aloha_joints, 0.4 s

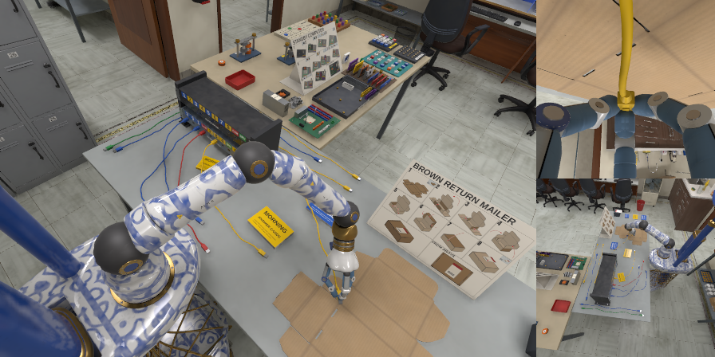R joints 13 64 -31 76 -14 55 53, 432 -408 93, -44 -47 -77, 35 -87 33, 6, tips 0 -14 145, 12 7 146, -5 2 146. Torso joints 587. Base. Camera 36 -385 944, 51 39 -77, 68 -73 8
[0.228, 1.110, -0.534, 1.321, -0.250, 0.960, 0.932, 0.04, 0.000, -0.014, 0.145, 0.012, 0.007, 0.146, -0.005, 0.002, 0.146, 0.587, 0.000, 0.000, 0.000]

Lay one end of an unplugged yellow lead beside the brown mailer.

[0.173, 1.044, -0.570, 1.626, -0.196, 0.852, 1.078, 0.00, 0.001, 0.003, 0.136, -0.004, -0.008, 0.133, 0.009, -0.007, 0.135, 0.587, 0.000, 0.000, 0.000]
